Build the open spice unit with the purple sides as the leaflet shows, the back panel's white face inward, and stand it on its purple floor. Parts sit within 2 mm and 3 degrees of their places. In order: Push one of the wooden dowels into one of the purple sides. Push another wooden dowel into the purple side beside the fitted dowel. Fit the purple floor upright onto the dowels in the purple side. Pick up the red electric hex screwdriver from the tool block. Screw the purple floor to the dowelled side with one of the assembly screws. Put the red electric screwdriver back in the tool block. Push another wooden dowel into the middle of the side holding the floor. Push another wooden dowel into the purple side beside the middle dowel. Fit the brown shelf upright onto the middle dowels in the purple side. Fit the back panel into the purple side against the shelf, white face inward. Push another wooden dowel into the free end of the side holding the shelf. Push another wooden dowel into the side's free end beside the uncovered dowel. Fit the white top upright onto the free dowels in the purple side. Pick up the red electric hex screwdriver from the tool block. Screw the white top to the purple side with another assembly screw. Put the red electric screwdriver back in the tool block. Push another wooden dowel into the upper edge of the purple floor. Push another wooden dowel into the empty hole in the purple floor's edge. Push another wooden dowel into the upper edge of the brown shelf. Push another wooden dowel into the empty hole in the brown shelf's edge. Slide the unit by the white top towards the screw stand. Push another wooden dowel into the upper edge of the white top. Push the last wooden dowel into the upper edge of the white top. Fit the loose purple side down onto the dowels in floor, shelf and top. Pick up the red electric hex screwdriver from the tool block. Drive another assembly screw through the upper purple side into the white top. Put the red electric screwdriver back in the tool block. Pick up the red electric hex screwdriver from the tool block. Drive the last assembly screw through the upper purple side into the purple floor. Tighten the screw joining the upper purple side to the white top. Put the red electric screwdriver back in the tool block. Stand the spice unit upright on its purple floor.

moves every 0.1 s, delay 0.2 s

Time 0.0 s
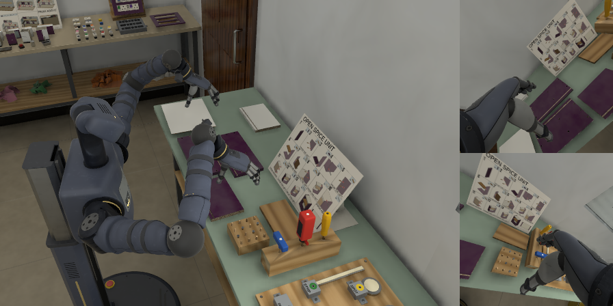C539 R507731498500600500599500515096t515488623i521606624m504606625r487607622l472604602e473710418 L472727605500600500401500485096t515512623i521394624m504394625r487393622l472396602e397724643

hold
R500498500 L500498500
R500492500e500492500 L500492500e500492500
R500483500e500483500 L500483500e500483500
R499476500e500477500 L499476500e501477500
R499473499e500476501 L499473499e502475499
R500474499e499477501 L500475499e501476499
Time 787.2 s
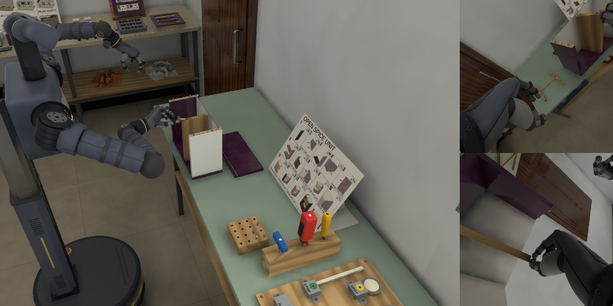C539 R446749610600503502499486599000t515537625i516557625m506544572r490540564l479539558e435732516 L386734689500600500401500486036t515479624i523428625m506428625r490460566l478461560e284696699

R500494500
hold
hold
R502497500501501508500
R503493501502502516500
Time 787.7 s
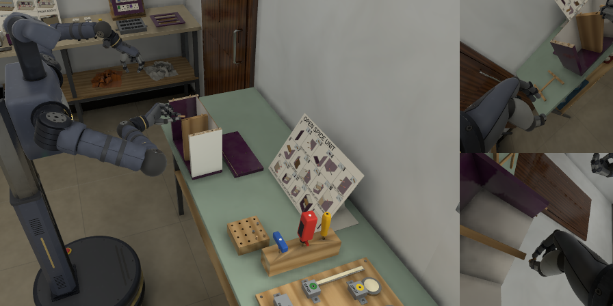C539 R446746610600503502499486599000t515537625i516557625m506544571r490540563l479539557e436730516 L386734689500600500401500486036t515479624i523428625m506428625r490460566l478461560e284696699

R504491501502503518500
R503491502502503518500
R504492502502503519500
R504492501502502519500e503490500
R505492501502502518500e504489499
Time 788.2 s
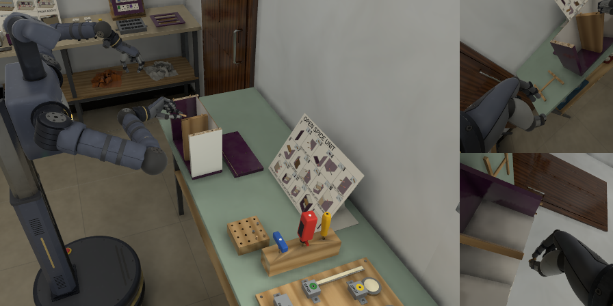C539 R447744610596528498506484599000t515537625i516557625m506544571r490540563l479539557e436728516 L386734689500600500401500486036t515479624i523428625m506428625r490460566l478461560e284696699

R505492501502503518500
R505492501502503519500
R505493501502502519500
R506495501502502519500
R506496501502503518500
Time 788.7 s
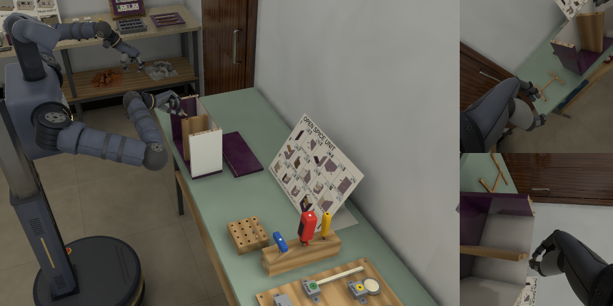C539 R449741611580559495517485597000t515537625i516557625m506544571r490540563l479539557e438724516 L386734689500600500401500486036t515479624i523428625m506428625r490460566l478461560e284696699

R506497501502503518500
R506498501502502519500
R506499501502502519500
R506499500502503518500
R506499501502503518500
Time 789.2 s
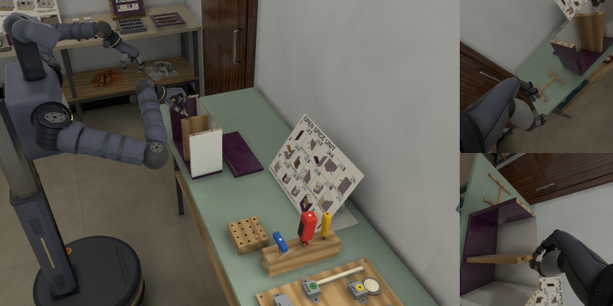C539 R452740612552585495526490596000t515537625i516557625m506544571r490540563l478539557e438722516 L386734689500600500401500486036t515479624i523428625m506428625r490460566l478461560e284696699

R506499501502503518500e501496501
R506499501502502518500
R507499500502502518500
R506500500502503519500
R506501501502503518500
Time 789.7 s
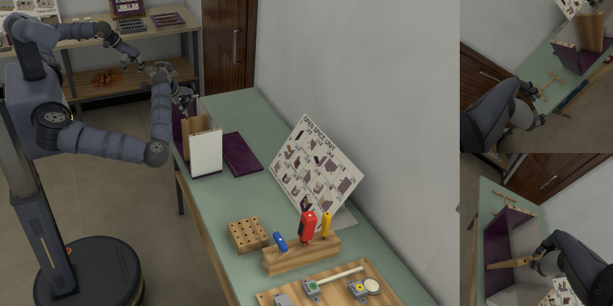C539 R454740612520598496533497594000t515537625i516557625m506544571r490540563l479539557e439721516 L386734689500600500401500486036t515479624i523428625m506428625r490460566l478461560e284696699

R505503501501502515500
R504505500501501510500
R502504500501501505500
hold
hold
